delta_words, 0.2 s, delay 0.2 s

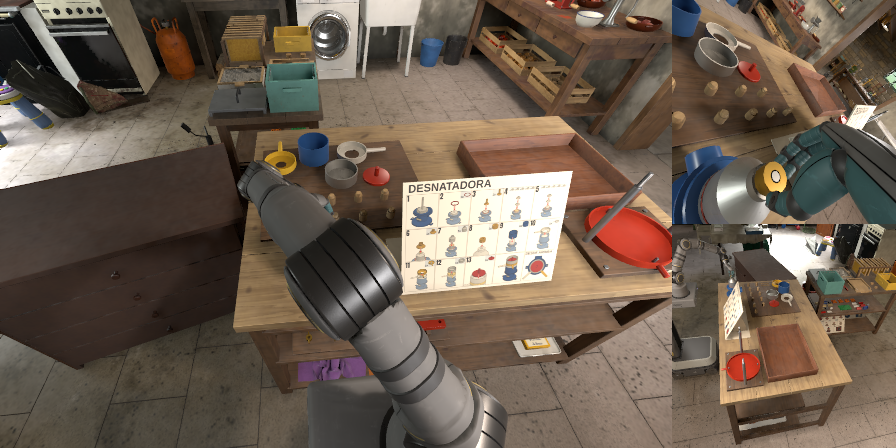R -49 543 478, 0 100 0, 83 0 56, 22, tips 6 22 104, 18 59 105, 3 54 104. Base. Head -6 49. Camera 741, 0 75 66, 100 0 0

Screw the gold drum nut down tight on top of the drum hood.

R left 1 away 1 tipaway 0 open 18t508491500i500505500m500513500
